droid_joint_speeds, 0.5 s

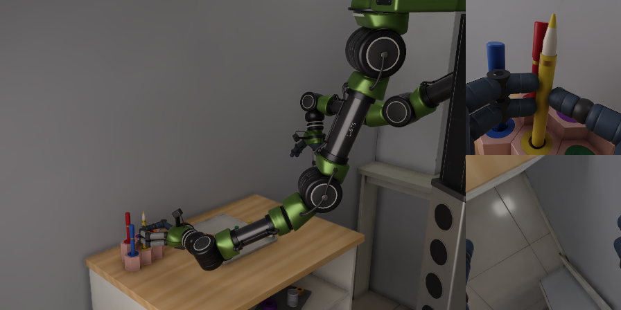R joints -30 48 43 15 -110 23, 640 131 150, 28 15 -95, 95 10 30, 126, tips 0 -75 146, 12 73 147, -12 73 147. L joints 77 12 54 105 -63 -28, 353 776 103, 54 84 1, 84 -54 1, 7, tips 0 12 128, 12 -12 130, -12 -12 130. Torso joints 711. Base. Camera -1053 940 781, 91 -28 -31, -30 -96 1

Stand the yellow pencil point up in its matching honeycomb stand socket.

[0.00, 0.00, 0.00, 0.00, 0.00, 0.00, 0.00, 0.000, 0.000, 0.000, 0.000, 0.000, 0.000, 0.000, 0.000, 0.000, 0.00, 0.13, -0.36, 0.11, -0.07, -0.25, 1.00, 0.000, 0.000, 0.000, 0.000, 0.000, 0.000, 0.000, 0.000, 0.000, 0.000, 0.000, 0.000, 0.000]
